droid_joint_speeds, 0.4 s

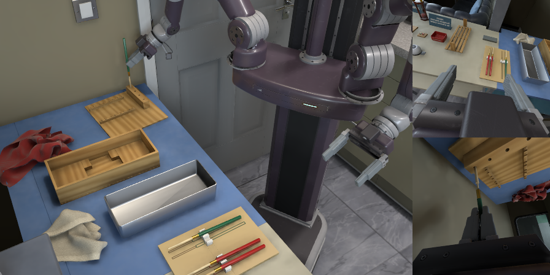R joints 105 40 32 90 -76 -43 24, 81 -683 156, 54 -55 -64, 71 70 0, 8. L joints 42 1 45 130 -70 -61 5, 381 230 277, 79 -39 -47, -44 -90 2, 94. Torso joints 801. Base. Camera 1156 295 971, -66 -38 -65, -50 86 0

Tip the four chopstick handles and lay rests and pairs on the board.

[-0.01, 0.01, 0.00, 0.00, 0.00, 0.01, 0.00, 1.00, 0.00, 0.00, 0.00, 0.00, 0.00, 0.00, 0.00, 0.00, 0.000, 0.000, 0.000, 0.000]
